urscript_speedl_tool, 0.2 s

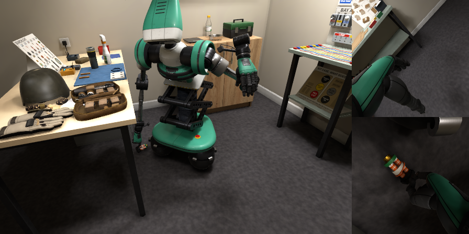R -427 1096 1467, -65 63 43, 34 74 -58, 0, tips 33 78 95, 29 106 122, 6 40 64, -10 37 58, -22 38 55. L 287 386 889, 1 100 0, -5 0 100, 96, tips 15 12 123, 21 -106 124, 4 -106 125, -12 -107 122, -28 -104 102. Base. Camera 1207, -3 51 86, 100 5 0

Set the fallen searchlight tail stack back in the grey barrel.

speedl(in_tool([-0.010, -0.008, 0.010, 0.01, -0.01, 0.01]), a=5) # right
rq_move(255) # right
set_thumb([0.000, 0.000, 0.000]) # right
set_index([0.002, 0.007, -0.003]) # right
set_middle([0.000, 0.000, 0.000]) # right
set_ring([0.000, 0.000, 0.000]) # right
set_little([0.000, 0.000, 0.000]) # right
speedl(in_tool([0.000, 0.000, 0.000, 0.00, 0.00, 0.00]), a=5) # left
rq_move(0) # left
set_thumb([0.000, 0.000, 0.000]) # left
set_index([0.000, 0.000, 0.000]) # left
set_middle([0.000, 0.000, 0.000]) # left
set_ring([0.000, 0.000, 0.000]) # left
set_little([0.000, 0.000, 0.000]) # left
set_base([0.000, 0.000, 0.00])
